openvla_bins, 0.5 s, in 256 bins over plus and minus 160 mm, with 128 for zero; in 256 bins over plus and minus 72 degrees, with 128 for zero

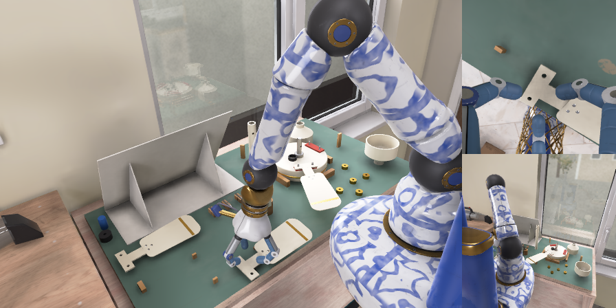R 39 255 859, -9 87 49, 77 -26 58, 46, tips 0 -32 133, 27 16 133, -27 15 133. Base. Camera 733, -8 -85 -52

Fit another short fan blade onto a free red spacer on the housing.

129 146 139 128 128 128 83 128 128 128 128 128 128 128 128 128 128 128 128
